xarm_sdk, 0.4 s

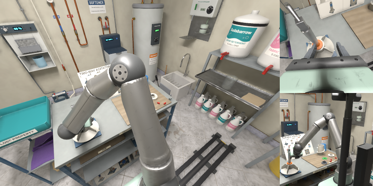R 525 165 172, 69 -23 -69, -31 -95 0, 68. Base. Camera 3 105 736, 65 -41 -64, -54 -84 0
arm.set_servo_cartesian([525.4, 164.9, 172.3, 180.0, -46.4, -18.3])
arm.set_gripper_position(529)
base.move(0.0, 0.0, 0.0)

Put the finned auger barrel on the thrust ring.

arm.set_servo_cartesian([541.3, 69.8, 204.5, 180.3, -44.1, -21.8])
base.move(-0.1, 0.0, 0.0)
